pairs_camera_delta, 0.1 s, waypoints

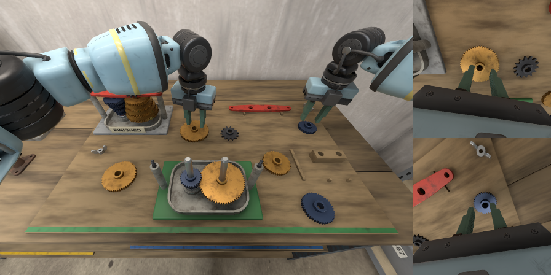R 340 -66 509, 0 66 75, 97 19 -17, 34. L -35 -50 495, 0 66 75, 96 20 -17, 34. Base. Head 0 49. Camera 396, 0 -66 -75

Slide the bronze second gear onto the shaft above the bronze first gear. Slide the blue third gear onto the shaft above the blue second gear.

R: position x=+3 y=+6 z=+3 rotation rx=+0.1 ry=+0.0 rz=-0.1 | L: position x=-4 y=+3 z=+5 rotation rx=+0.3 ry=+0.2 rz=+0.3 | base forward=+1 left=+0 turn_left=+0.0 | head pan=-0.3 tilt=+0.1
